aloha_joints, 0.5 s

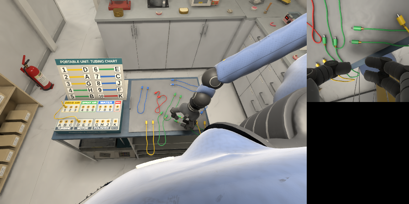R joints 95 70 -147 139 -33 -33 -75, 372 -328 104, 12 19 -98, -85 -49 -20, 24, tips 0 -24 159, 15 23 160, -15 23 160. Torso joints 918. Base. Head -25 58. Camera 117 -38 899, 47 -22 -85, -43 -90 0
[1.664, 1.223, -2.566, 2.418, -0.582, -0.577, -1.316, 0.16, 0.000, -0.024, 0.159, 0.015, 0.023, 0.160, -0.015, 0.023, 0.160, 0.918, 0.000, 0.000, 0.000, -0.441, 1.017]

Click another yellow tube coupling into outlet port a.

[1.584, 1.477, -2.476, 2.383, -0.798, -0.574, -1.812, 0.16, 0.000, -0.024, 0.159, 0.015, 0.022, 0.160, -0.015, 0.023, 0.160, 0.918, 0.000, 0.000, 0.000, -0.439, 1.017]
